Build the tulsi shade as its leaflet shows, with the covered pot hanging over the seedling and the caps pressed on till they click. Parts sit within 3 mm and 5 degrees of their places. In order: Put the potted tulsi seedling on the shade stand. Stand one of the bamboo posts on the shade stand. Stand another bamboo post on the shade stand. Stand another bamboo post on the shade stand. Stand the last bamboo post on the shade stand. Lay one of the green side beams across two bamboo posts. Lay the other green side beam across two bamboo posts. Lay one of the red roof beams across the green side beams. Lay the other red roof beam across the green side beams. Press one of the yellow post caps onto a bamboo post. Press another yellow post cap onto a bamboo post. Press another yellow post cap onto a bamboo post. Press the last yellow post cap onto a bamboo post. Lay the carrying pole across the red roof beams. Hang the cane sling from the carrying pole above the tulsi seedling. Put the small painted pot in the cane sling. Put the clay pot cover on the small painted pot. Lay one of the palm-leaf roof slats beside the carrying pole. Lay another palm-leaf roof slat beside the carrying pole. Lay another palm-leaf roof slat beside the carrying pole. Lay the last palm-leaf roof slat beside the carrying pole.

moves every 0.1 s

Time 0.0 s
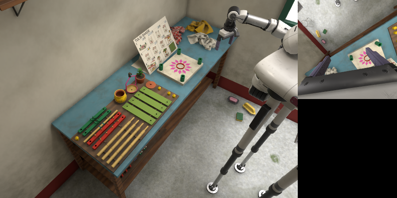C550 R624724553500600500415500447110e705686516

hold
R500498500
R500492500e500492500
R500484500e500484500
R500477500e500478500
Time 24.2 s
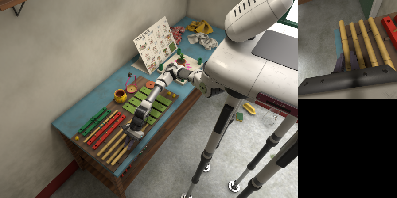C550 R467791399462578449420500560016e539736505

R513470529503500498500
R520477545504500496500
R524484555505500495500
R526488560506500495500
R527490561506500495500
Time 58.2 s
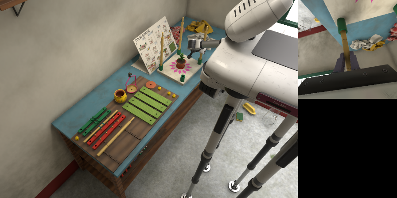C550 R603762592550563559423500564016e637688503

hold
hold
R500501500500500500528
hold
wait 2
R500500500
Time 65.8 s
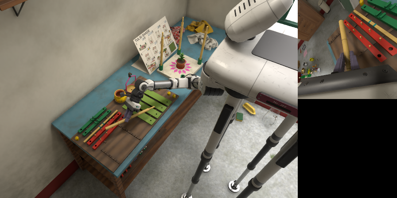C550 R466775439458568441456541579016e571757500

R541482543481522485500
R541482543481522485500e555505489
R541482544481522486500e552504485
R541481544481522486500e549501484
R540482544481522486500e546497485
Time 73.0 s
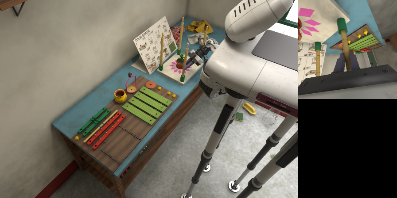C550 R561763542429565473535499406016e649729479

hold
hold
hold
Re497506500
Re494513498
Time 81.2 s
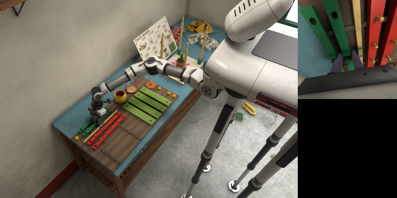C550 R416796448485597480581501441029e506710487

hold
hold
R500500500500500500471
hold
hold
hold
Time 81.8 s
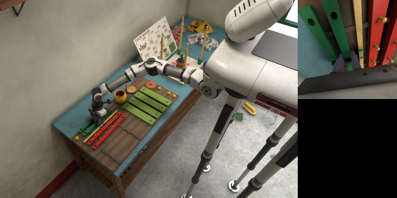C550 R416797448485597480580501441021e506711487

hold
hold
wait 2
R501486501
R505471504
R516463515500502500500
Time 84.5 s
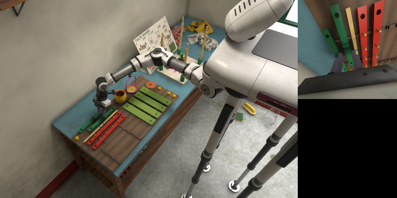C550 R424783456485597480578499438029e515702499

R498510499
R499505499
hold
hold
hold
R501507500
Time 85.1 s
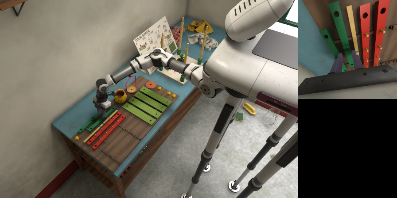C550 R423786456484597480579500438029e514704498

R501514500
R500519500
R500518500
R500516500
R500513500
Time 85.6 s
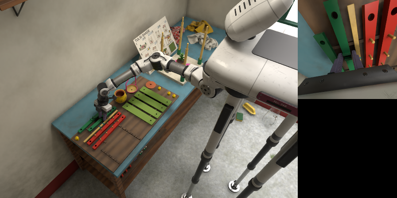C550 R423795456484597480579500438029e514709496

R500508500
hold
R500500500501500500500
R500500500501500500471
hold
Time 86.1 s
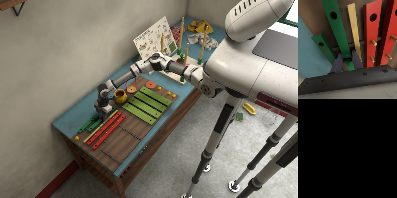C550 R423797456484597481579501438029e513709496

hold
hold
hold
hold
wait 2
R501485501
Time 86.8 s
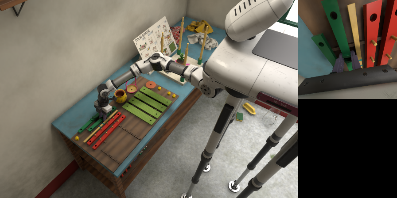C550 R423797456484597481579501438021e513709496

R504470503
R513457509
R523452515500501500500
R530449521
R533448522
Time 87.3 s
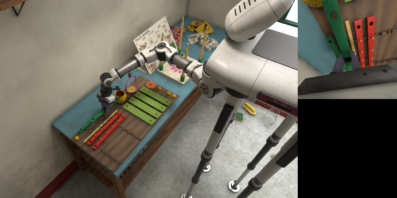C550 R431776462483597482578502437021e523696506

R535448523499501499500
R535449523
R535449524e542474519
R535449524500501499500
R535449524
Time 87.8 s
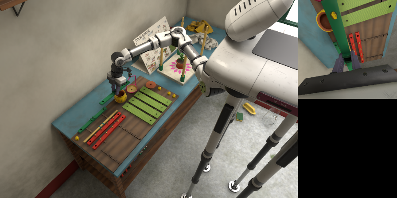C550 R449748474483597481577501436021e544680517

R535449524
R535449524499501500500
R535449524
R536451525500502499500
R538454528500503499500e543484500
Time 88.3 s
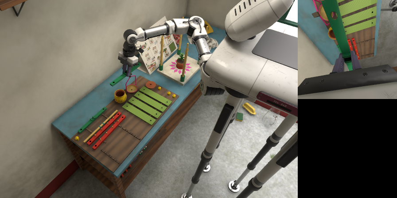C550 R468722487483597481575501434021e566667520

R542461531500505500500
R545468535499507500500
R548476538499510499500
R549483540500511499500
R550489541500512500500e553502490
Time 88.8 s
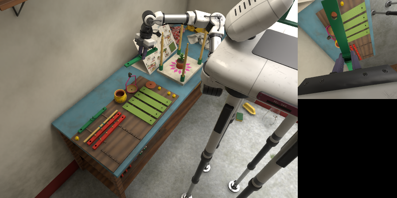C550 R491707505480597484565500424021e593662518

R551492542500513500500e551507489
R551494542500514500500e548505486
R551495542500514499500e544502483
R551495542500513499500e540503482
R550495542500513500500e536504482
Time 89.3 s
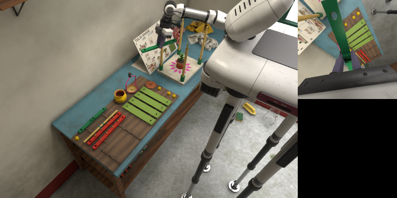C550 R518703527477597488545500411021e618665510

R550494542500514500500e532503482
R550494542500514499500e527502483
R549495544500515499500e522502485
R548496546500516500500e517502488
R546497548501518500500e512501491
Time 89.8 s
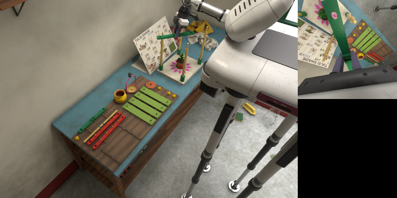C550 R542701548475597494523499403021e631667502

R543498550501521499500
R540499553501524499500
R537500557501525500500
R536501558501526500500
R535502559501527499500
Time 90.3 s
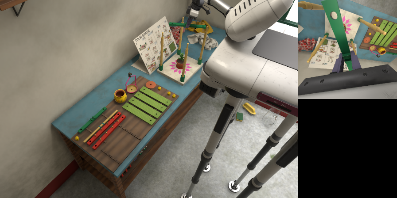C550 R565700578475597505478500402021e630666502

R534501558501528499500
R532502555501526500500
R527505547501522500500
R521509537501517499500
R512513522501511499500
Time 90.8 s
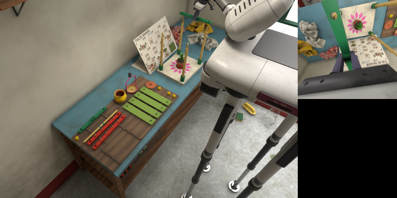C550 R581702604480597515440500420021e619667510

R504515510
R500511503
R499506501500500500500
R499502500
hold
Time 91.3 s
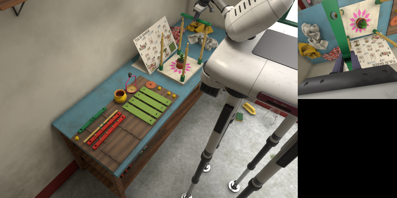C550 R582707606481597517436501423021e619669511

hold
hold
R500501500
R500502500
R500504499
R500504499
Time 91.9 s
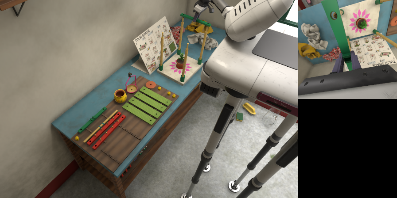C550 R582708606481597517437501423021e619669511

R500504500
R499505500
R499506500
R500505500
R500505500
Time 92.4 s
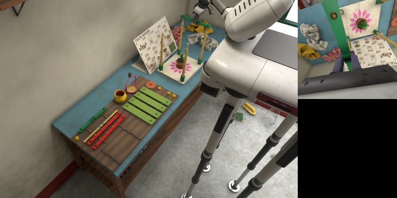C550 R582711606481597517437501423021e620671511

R500505500
R500506500
R500505500
R500505500
R500506500
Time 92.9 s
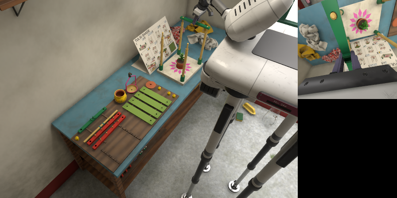C550 R582714606481597517437501423021e621672511

R500506500
R500506500
R500506500
R500506500
R500505500
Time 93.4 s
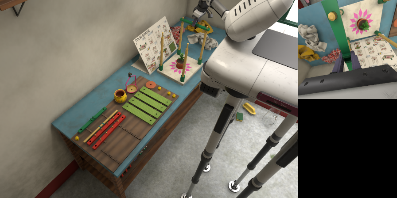C550 R582717606481597517437501423021e621673511

R500505500
R500505500
R501506500
R501506500
R500506500
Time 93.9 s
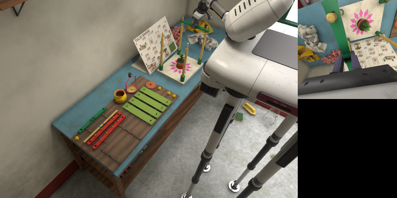C550 R582720606481597517437501423021e622675511

R499504500
hold
R500501500
hold
hold
R500501500500500500519
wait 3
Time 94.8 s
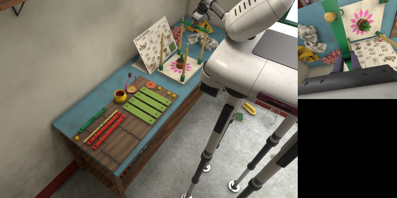C550 R582721606481597517437501423021e622675511

hold
R500500500
R500491499
R500478498
R497465489500495499489
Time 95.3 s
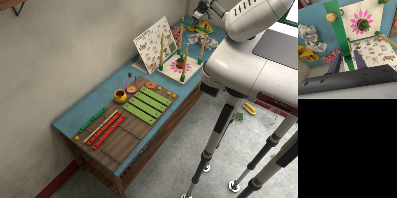C550 R582717606481597517437501423040e622673511

R493459474500488498500
R485463459500483497500e517482483
R475473450500479497500
R465488449500477496500
R457504453500478496500
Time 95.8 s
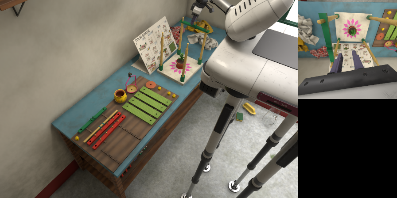C550 R572702586482598512463504407029e629665503

R451514456500479496500
R449517458500480497500
R449517458499480497500
R450518457499480497500
R450518458500480497500
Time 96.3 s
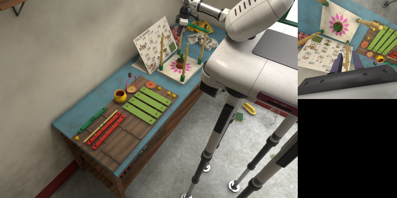C550 R547710563486599506499506400029e626664505

R451517458500480497500
R451517458500480496500e476504516
R451517459500480496500
R451517459500480497500
R451517459500480497500
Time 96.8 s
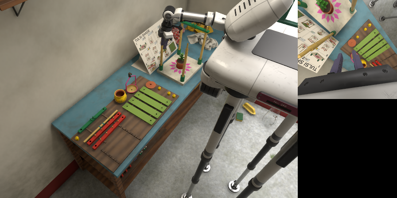C550 R521719542491600503535506407029e613665513

R452517459500480497500
R451516460500480497500
R451517460500481497500e450507515
R451518460500482497500
R452519460500483497500
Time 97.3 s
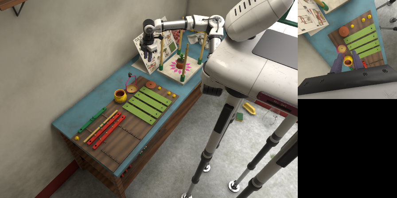C550 R495728520497600500566503425029e588667520

R452521462500485497500
R452524463500488498500
R451527464500492499500
R452529466500495500500
R452531467e446521492
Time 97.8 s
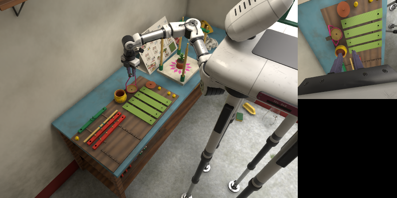C550 R470741500501600500579500439029e558673520

R452532468500499501500
R452533468
R452533468
R453534468
R452534468
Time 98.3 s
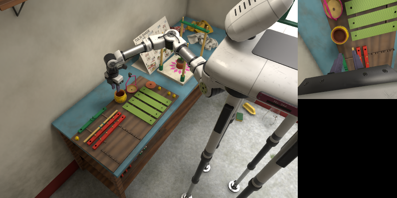C550 R445758483501600500580500440029e530685510

R452533469
R452533469
R452533469501500501500
R455532471
R461530476
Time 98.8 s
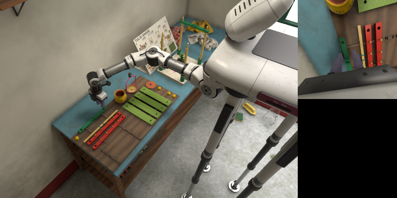C550 R420776466501600501580500440029e506698489

R472526484500500501500
R485522492
R494515498
R498509500
hold
